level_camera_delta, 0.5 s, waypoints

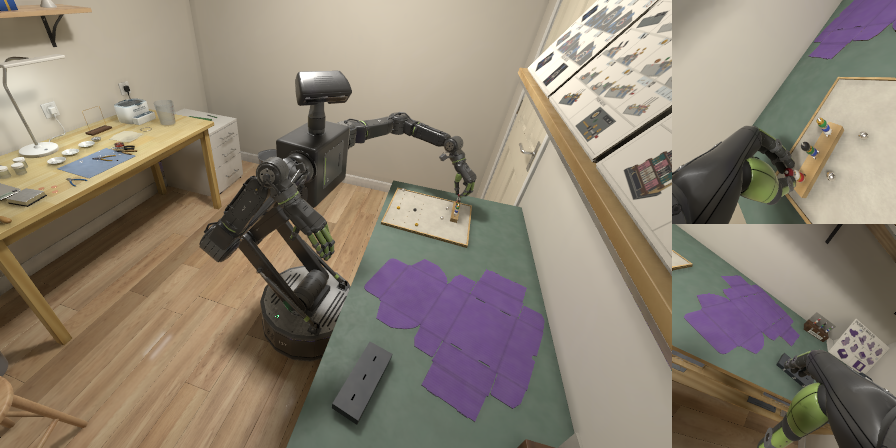R -31 584 682, 0 100 0, 89 0 -45, 96, tips 15 -12 123, 21 106 124, 4 106 125, -13 107 122, -28 104 102. L 611 746 1270, 0 100 0, -68 0 73, 8, tips 15 -34 125, 24 -56 125, 7 -57 126, -10 -42 59, -21 -40 54. Base. Camera 835, 4 60 80, 100 -6 0

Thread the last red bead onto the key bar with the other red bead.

R500500500 L500505500500500500501t500501500i500499500m500499500r500500500l500500499 B500500500
